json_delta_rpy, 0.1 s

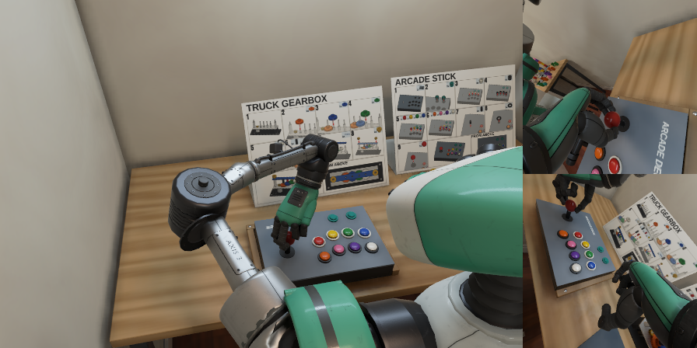R 420 -148 126, 0 1 -100, 76 65 1, 29, tips 16 17 107, 16 77 107, 6 44 75, -10 40 66, -21 39 60. L 433 151 105, 0 0 -100, 73 -68 -1, 27, tips 13 -27 123, 24 -68 125, 6 -69 125, -10 -43 56, -22 -42 51. Base. Camera -159 308 789, 77 -13 -63, -18 -98 -2

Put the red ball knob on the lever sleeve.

{"left": {"rotation": {"roll": 0.0, "pitch": 0.0, "yaw": 3.4}, "grip": 0.29}}
